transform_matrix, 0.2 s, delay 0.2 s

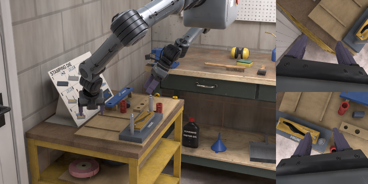R 305 -53 1008, 47 29 -83, 53 -85 1, 56. L 411 329 1020, 30 -49 -82, -85 -52 0, 76. Base. Camera -415 1792 1710, 36 -87 -34, -92 -38 -1
right matrix: 0.704 0.532 0.470 0.305 0.447 -0.847 0.289 -0.053 0.552 0.007 -0.834 1.008; gripper: 0.056
left matrix: 0.430 -0.852 0.297 0.411 -0.698 -0.523 -0.489 0.329 0.572 0.003 -0.820 1.020; gripper: 0.076
base: 0.000 0.000 0.000

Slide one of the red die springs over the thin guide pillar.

right matrix: 0.678 0.553 0.485 0.391 0.452 -0.833 0.318 -0.068 0.580 0.004 -0.815 0.988
left matrix: 0.430 -0.852 0.298 0.411 -0.698 -0.523 -0.489 0.329 0.572 0.002 -0.820 1.021
